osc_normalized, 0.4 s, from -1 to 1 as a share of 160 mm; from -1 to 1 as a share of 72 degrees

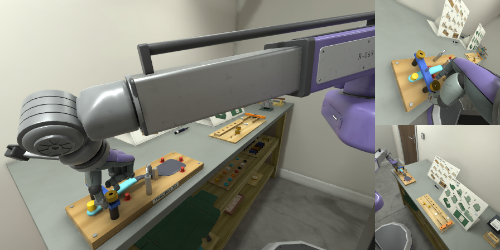R 585 449 87, 0 0 -100, 37 -93 0, 20, tips 15 20 122, 15 75 123, 7 33 79, -8 29 71, -18 31 63. Base. Camera 282 664 358, 43 -84 -32, -89 -46 -1

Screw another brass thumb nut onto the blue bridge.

[-0.005, -0.001, -0.002, 0.002, 0.005, 0.437, 0.61, 0.000, 0.009, 0.003, 0.000, -0.007, 0.000, 0.001, 0.006, 0.015, 0.001, 0.007, 0.024, -0.002, 0.003, 0.002, 0.000, 0.000, 0.000]
